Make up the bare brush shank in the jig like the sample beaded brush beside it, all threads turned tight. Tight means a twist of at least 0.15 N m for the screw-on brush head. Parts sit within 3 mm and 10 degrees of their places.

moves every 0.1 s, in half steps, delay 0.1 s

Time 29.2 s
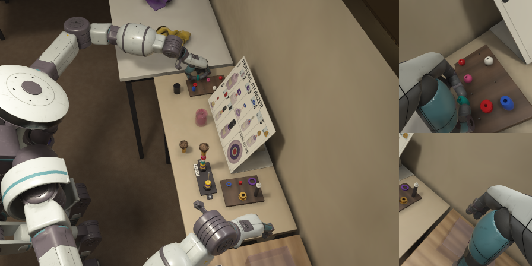C555 R546779348501600500590499544119t521486652i530630654m506630655e444778274 L506849582503600501405503469003t524461633i527428635m509446590e365793591

L501458494t501491497m500500496
L506438469m500500496
L513430438t502491497m500500496
L522428406e537472492
L526430388m500500496e551470488
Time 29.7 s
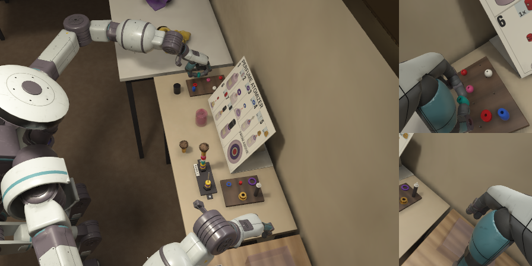C555 R545778348501600500590499544119t521486652i530630654m506630655e444778274 L507837576504600501405504469002t523460632i528429635m509446584e367788590

L526430379e560468484
L524436378e565470480
L526432379t503491497m500499498e571466474
L527434377e573464470
L527432377
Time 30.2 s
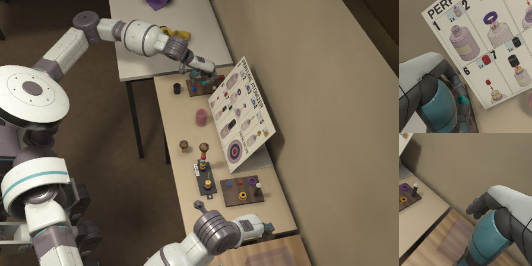C555 R546778348501600500590499544119t521486652i530630654m506630655e444778274 L514820546503600501405504469002t523460632i528429635m509446580e382780586

L525434376499502502500
L526434379e579460456
L526436379e580456449
L525436376e578456446
L524442371500502500500e580458438
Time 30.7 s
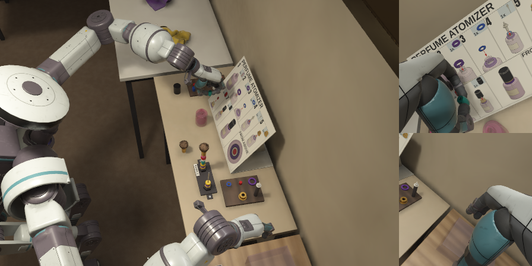C555 R546779348501600500590499544119t521486652i530630654m506630655e444778274 L520803515503600501405503470002t523460633i528429635m509445579e403770575

L522452370e577462434
Re498500499 L522462367e577464427
L519476363e577472422
L516488361e576478417
L509502360501502498500e570480418
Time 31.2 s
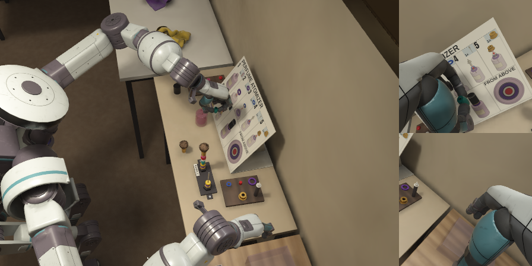C555 R545779348501600500590499544119t521486652i530630654m506630655e444778274 L526792481503600501404503471002t523460633i528429635m509445579e423761557

L501516362e564488417
L489534367e560504419
L481546373e551510428
L474560386
L472564401
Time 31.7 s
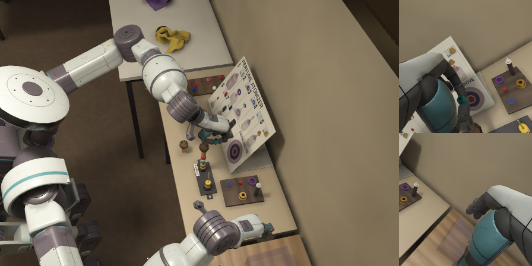C555 R545779348501600500590499544119t521486652i530630654m506630655e444779274 L525797446503600501404503471002t523460633i528429635m509445579e439759537

L475566435
L489550468
L497530494
L500510500e500500500
hold
